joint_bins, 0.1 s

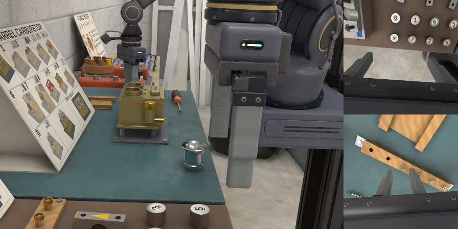R joints 8 36 -9 110 -28 32 -25, 423 -296 852, 0 0 -100, 55 -84 0, 32. L joints 39 14 -23 93 -5 57 -59, 260 587 989, 0 0 -100, 0 -100 0, 110. Torso joints 542. Base. Camera 331 936 1128, -4 -95 -30, -100 3 5

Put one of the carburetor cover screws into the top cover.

129 129 127 127 129 128 129 73 128 128 128 128 128 128 128 255 128 128 128 128
